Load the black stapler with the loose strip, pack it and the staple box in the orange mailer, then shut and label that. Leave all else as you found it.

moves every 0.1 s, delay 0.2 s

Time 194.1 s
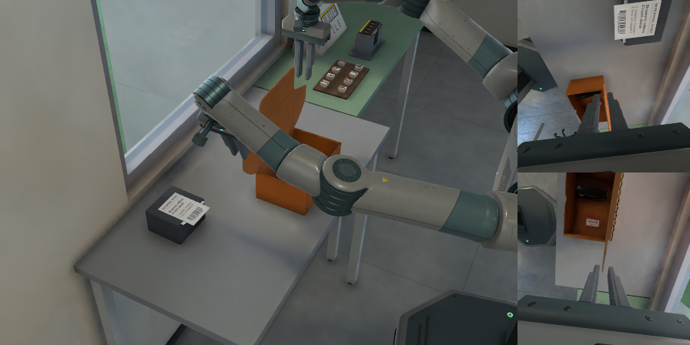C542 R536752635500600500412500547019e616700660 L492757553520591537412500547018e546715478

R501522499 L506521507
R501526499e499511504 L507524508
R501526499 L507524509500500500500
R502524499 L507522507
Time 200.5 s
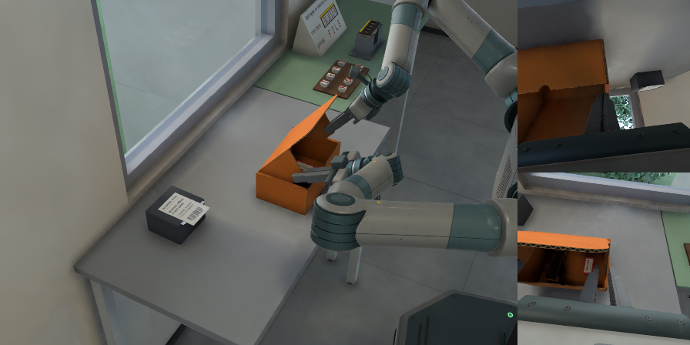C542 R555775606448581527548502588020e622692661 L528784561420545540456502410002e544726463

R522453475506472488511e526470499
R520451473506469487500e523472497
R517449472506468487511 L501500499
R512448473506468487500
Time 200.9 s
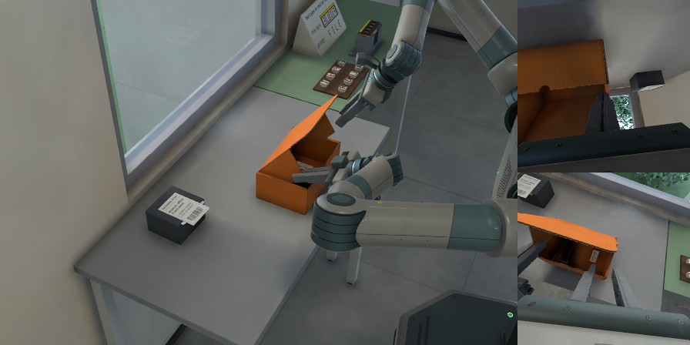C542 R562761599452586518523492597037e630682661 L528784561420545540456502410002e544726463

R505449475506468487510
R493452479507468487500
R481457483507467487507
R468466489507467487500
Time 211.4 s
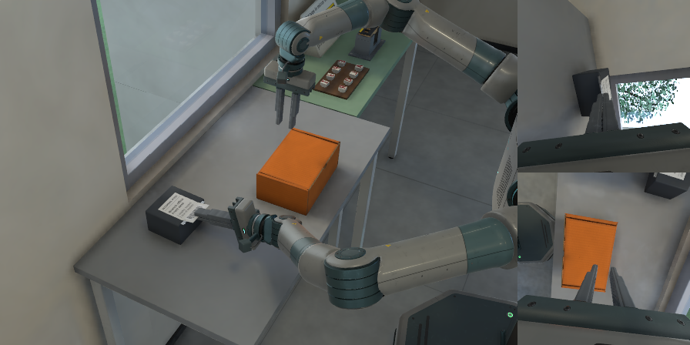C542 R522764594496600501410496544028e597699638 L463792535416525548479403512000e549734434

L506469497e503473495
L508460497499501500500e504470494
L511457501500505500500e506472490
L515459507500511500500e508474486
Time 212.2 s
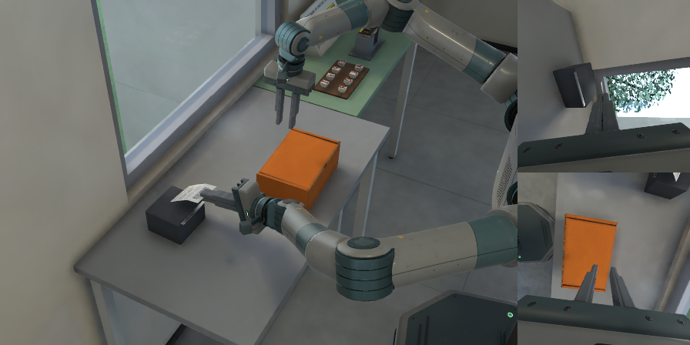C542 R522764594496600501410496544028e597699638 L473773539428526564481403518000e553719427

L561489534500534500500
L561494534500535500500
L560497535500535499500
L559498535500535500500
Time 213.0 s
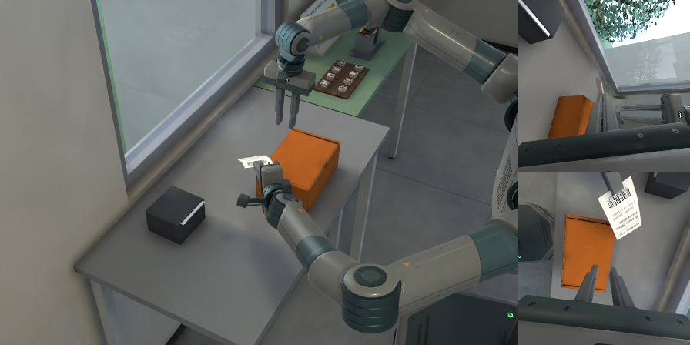C542 R522764594496600501410496544028e597699638 L508770562489527596497404527000e554734422

L547499539500535500500
L544501538500534500500
L538504534500531499500
L531507527500526499500
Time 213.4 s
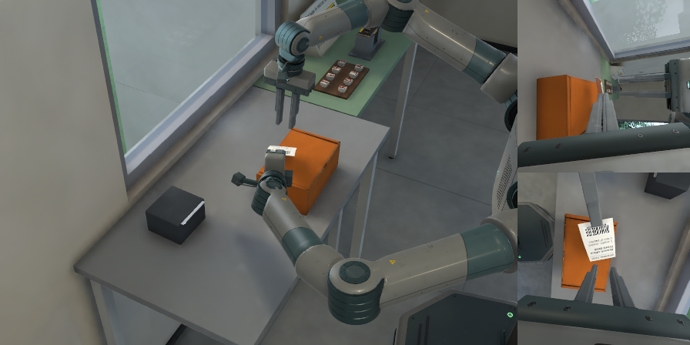C542 R522764594496600501410496544028e597699638 L522770574525528593508404527000e549741436

L520505517500518500500
L512503509
hold
hold
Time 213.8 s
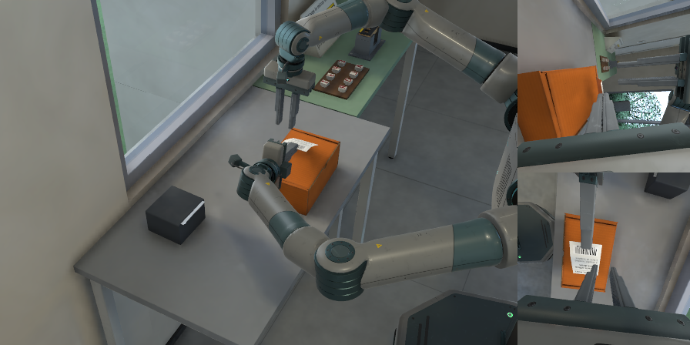C542 R522764594496600501410496544028e597699638 L528772580542528586512404525000e546745450

L501499500
hold
L500501500
L500508500
R503500500 L500516500
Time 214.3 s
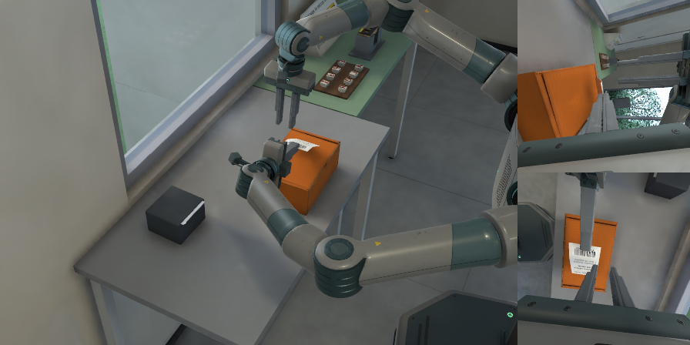C542 R522764594496600501410496544028e597699638 L528772580543528586513404525000e545745451

R509507501 L500522499
R518516504 L500524498
R531528507 L500523497
R539537508 L500521497
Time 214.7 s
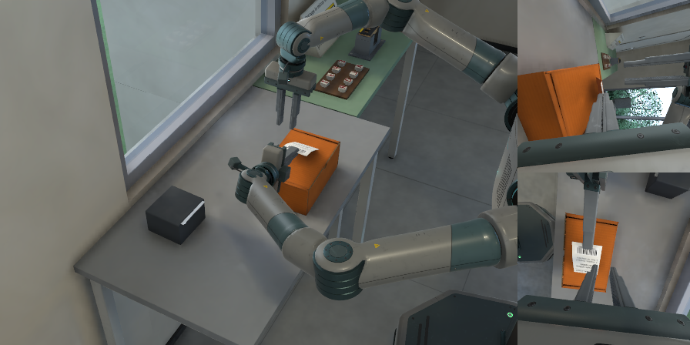C542 R524766594496600501410496544028e598700640 L528778580543528586512404525000e546748451

R538543507 L500520496
R531546505500500499500 L499517496
R520543503 L499512496
R510537501
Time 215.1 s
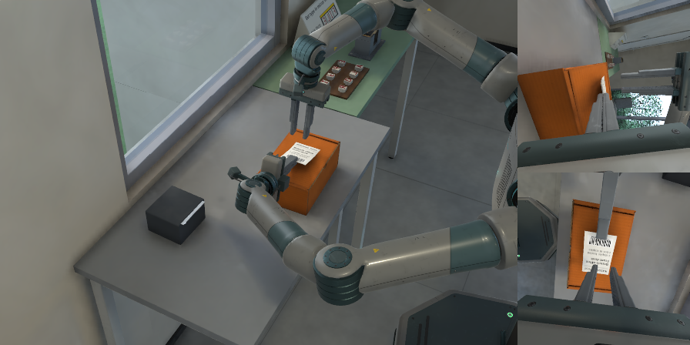C542 R534779597495600502410495544028e603704650 L527785579543528586513404525000e546753451

R505529501 L501502499
R502520500
R502512500
hold
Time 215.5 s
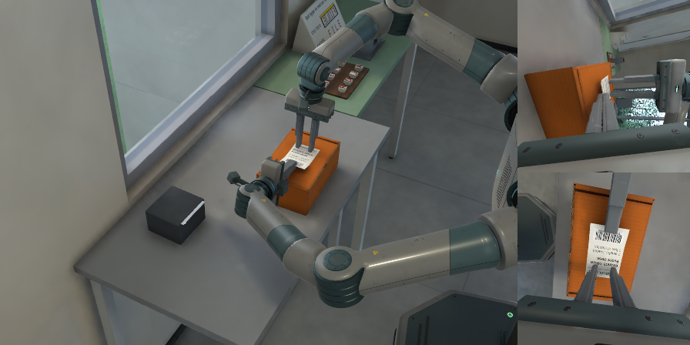C542 R537789597496600502410496544028e603710652 L527786579542528586513404525000e547754451

hold
hold
L501497500500500499510
L501495500500500499514
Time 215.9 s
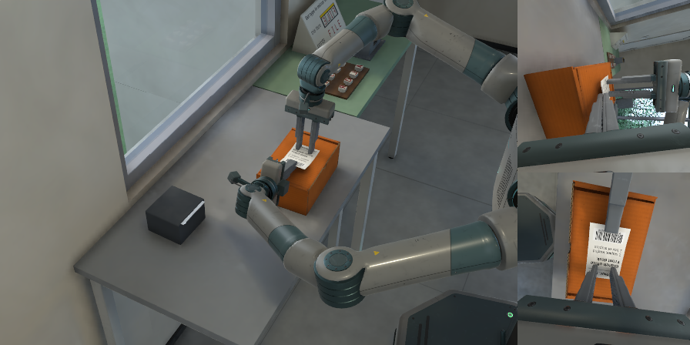C542 R537790597496600502410496544028e603710652 L527786579542528586513404524003e547754451

R501504500 L500497499499500499500
L499497497
L496497491
L492496483499500500507
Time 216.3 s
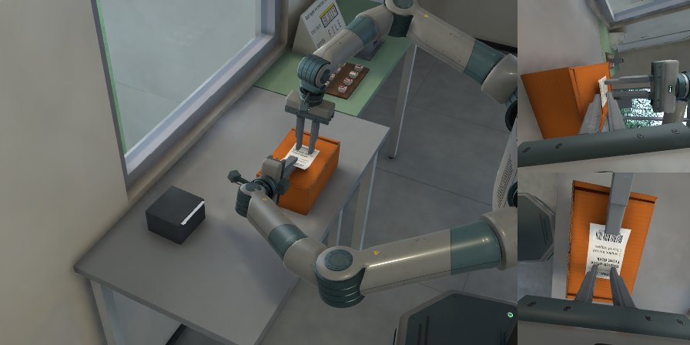C542 R537790597496600502410496544028e603710652 L527785579542527586512404524014e547753451

L487492474
L482488465500500500521
L479477458
L475474451499499500520e502482476
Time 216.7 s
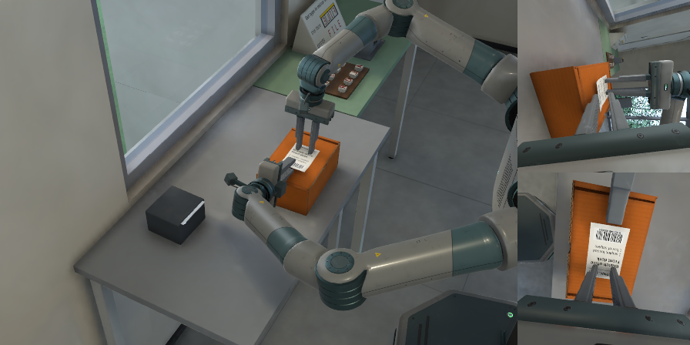C542 R537790597496600502410496544027e602710652 L525782573543527586513404524040e547752447

L474463450e502475476
Re499501499 L475462451499500500510
L480464458
L484471467
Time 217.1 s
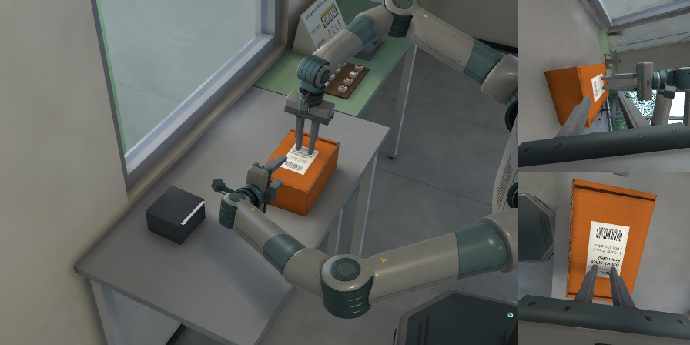C542 R537790597496600502410496544027e603710652 L517773557542527586512404525070e548746439

L491482479
hold
hold
hold
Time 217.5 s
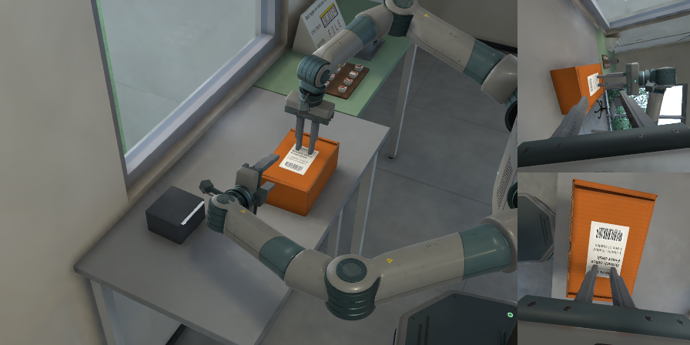C542 R537790597496600502410496544027e603710651 L512766548542528586512404525070e549742435

L501498501
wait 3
R502499502
R501495499
R494493486
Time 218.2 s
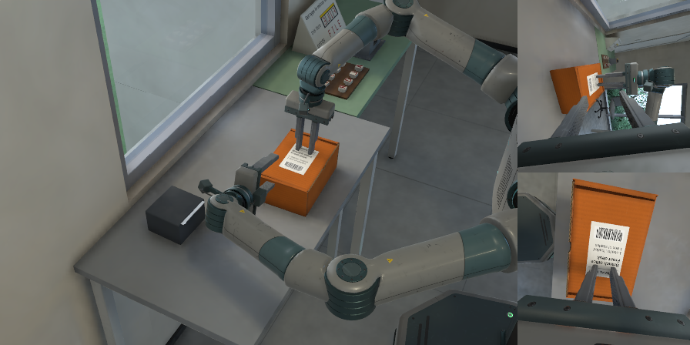C542 R537790597496600502410496544028e603710651 L512766548543528586512404525070e549742435

R488492472500499500500
R486495469
R489501475
R494506486
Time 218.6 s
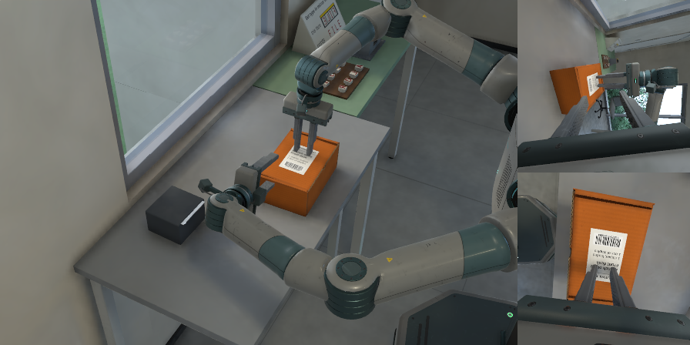C542 R534788591497600502410496544028e599709646 L512766548543528586512404525070e549741435

R498509494
hold
hold
R501499500
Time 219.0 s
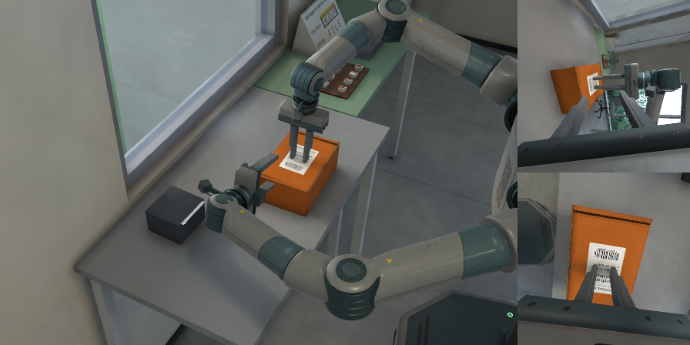C542 R532790587496600502410496543028e597710644 L512766548543528586512404525070e549741435

R500495497
R494493486
R489492475
R488495473
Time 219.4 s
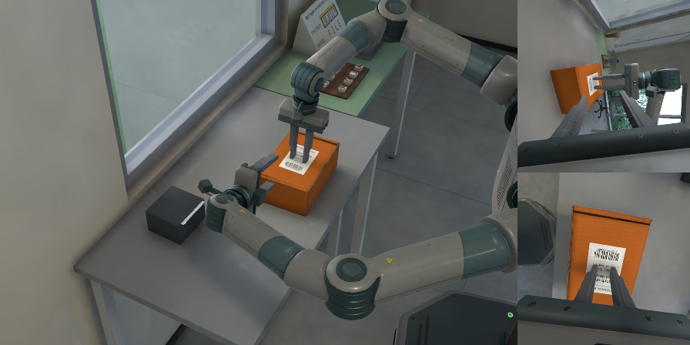C542 R531789585497600502410496543028e596710643 L512766548543528586512404525070e549742435

R491501478
R495506488e491504487
R498509495e495504493
R500508499
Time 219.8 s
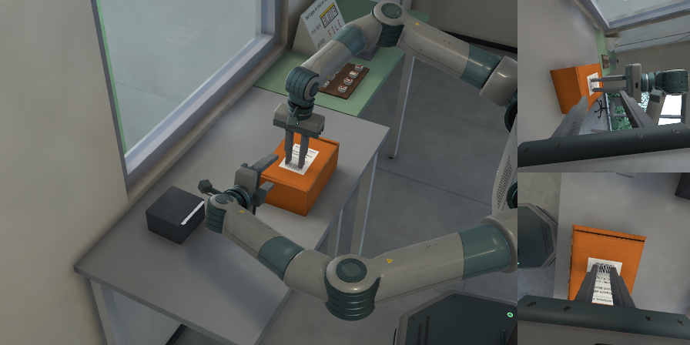C542 R528789579497600502410496543028e592710636 L512766548543527586512404525070e549741435

hold
hold
R501504500500499500500
hold
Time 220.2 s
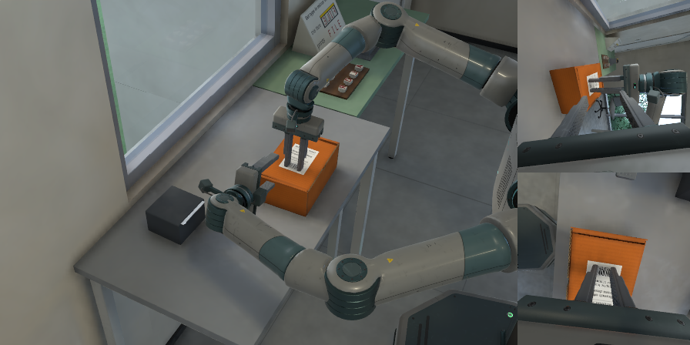C542 R528790579496600502410496543027e592710635 L512766548543528586512404525070e549741435

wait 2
R501492500
R502479501500500500509
R505463508
R510451517500500501525
R517448530
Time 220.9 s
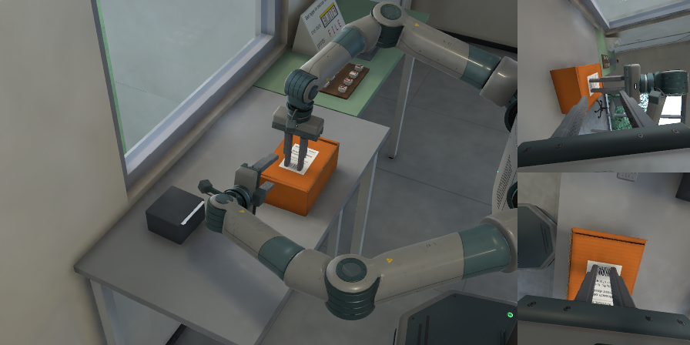C542 R528785579497600502410496543037e592707636 L512766548543527586512404525070e549742435

R522449541500500500517
R525451548
R526453550500500499509
R523459544e531483527
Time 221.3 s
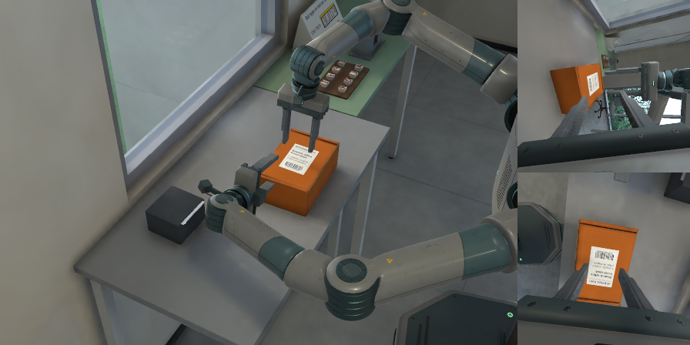C542 R533769590496600502410495543071e601700644 L512766548543527586512404525070e549741435

R519467535
R513479522
hold
hold
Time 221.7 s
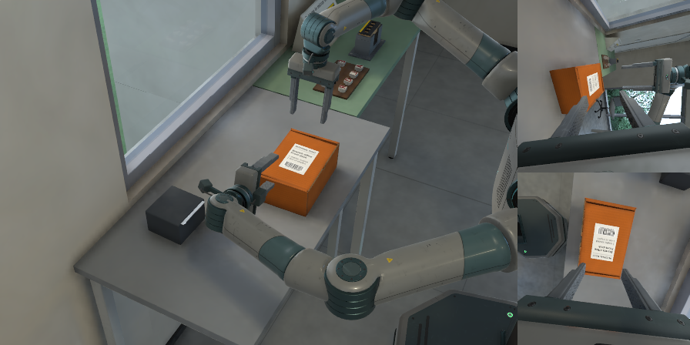C542 R539758602496600502410496543080e610695652 L512766548543528586512404525070e549741435

hold
hold
hold
hold
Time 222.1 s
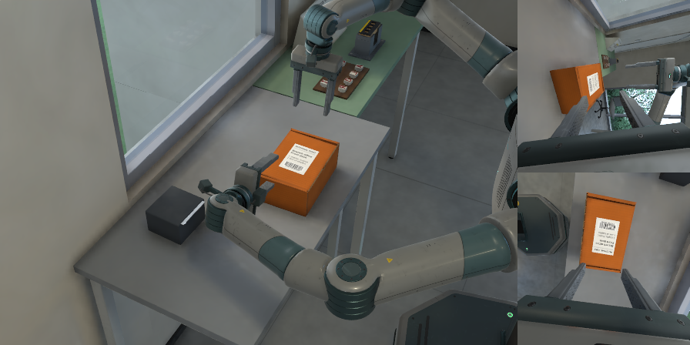C542 R540758603497600502410496543080e610694653 L512766548543528586512404525070e549741435

hold
hold
hold
hold
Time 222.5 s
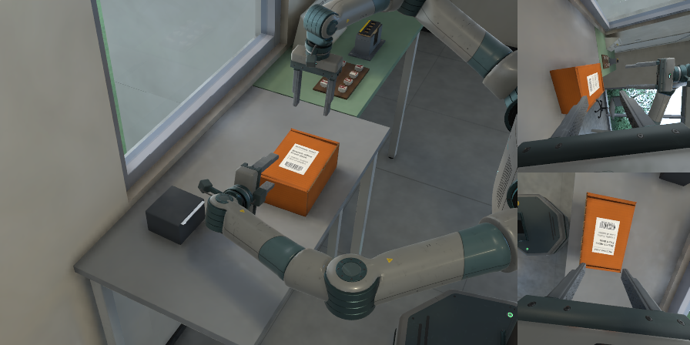C542 R540757603497600502410496543080e610694653 L512766548543528586512404525070e549741435

hold
hold
